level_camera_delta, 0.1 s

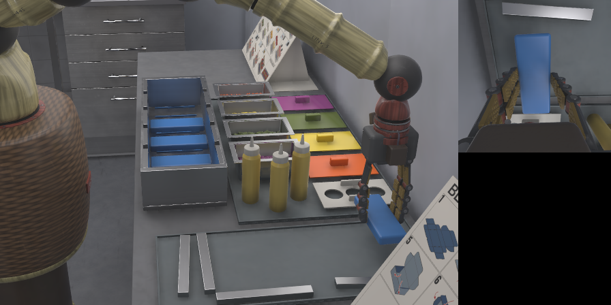R 303 657 996, 2 100 0, -99 2 -14, 55. Base. Camera 749, 0 47 88, 100 -1 0

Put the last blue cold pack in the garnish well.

R485445520500494501494 B500500500
